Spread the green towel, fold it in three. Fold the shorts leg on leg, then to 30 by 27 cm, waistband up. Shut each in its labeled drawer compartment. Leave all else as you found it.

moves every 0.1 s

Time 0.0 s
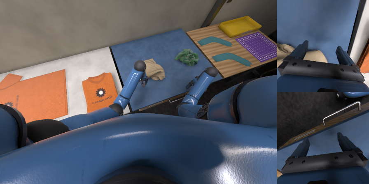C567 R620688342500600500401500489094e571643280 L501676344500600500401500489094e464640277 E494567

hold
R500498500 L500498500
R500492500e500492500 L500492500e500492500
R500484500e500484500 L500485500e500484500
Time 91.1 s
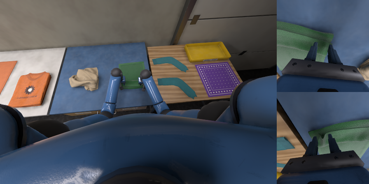C567 R509695354498598520401500489036e544648270 L459696353498599513401500489037e448646266 E494567

R500510499 L500512499
R500508500 L500510499
R500506500 L500508500
R500503500
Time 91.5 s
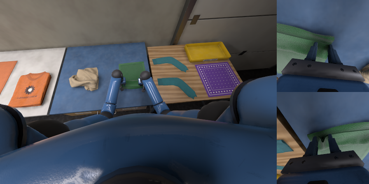C567 R509698353498598520401500489036e544648269 L459700353498599513401500489037e448646266 E494567

hold
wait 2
R500500500500500500494 L500501500500500500492
hold
hold
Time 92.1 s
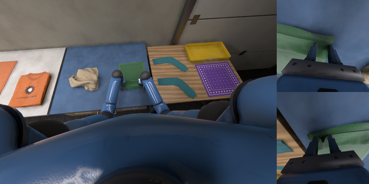C567 R509699353498598520401500489030e545648269 L459701353498599514401500489032e448646266 E494567

hold
hold
hold
R500500500500500500494 L499501500500500500494
hold
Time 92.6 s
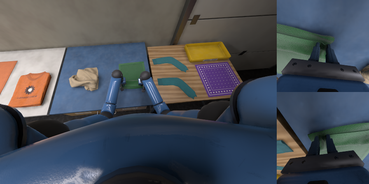C567 R509699353498598520401500489024e545648269 L459701353499599514401500489024e448646266 E494567

hold
hold
R500499500500500500494 L500501500500500500494
hold
R500500500
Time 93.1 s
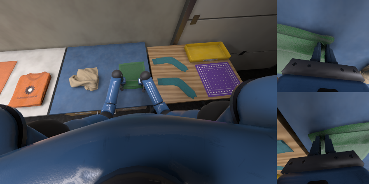C567 R509699353497598520401500489018e545648269 L459701353499599514401500489018e448646266 E494567

hold
R500500500500500500494 L500501499500500500493
hold
hold
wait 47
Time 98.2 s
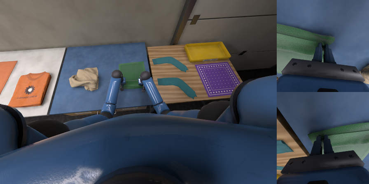C567 R509699353497598520401500489012e545648269 L459701353499599514401500489012e448646266 E494567

R500500500500500500494 L500501499500500501494
R500500500500500500494 L500501499500500501494
R500500500500500500494 L500501499500500500494
R500500500500500500495
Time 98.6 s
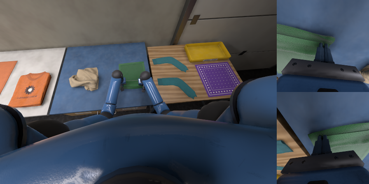C567 R509699353497598520401499489005e545648269 L459701353498599514401500489005e448646266 E494567

L499501500
hold
hold
R501500500500500500490 L499501500500500500490
hold
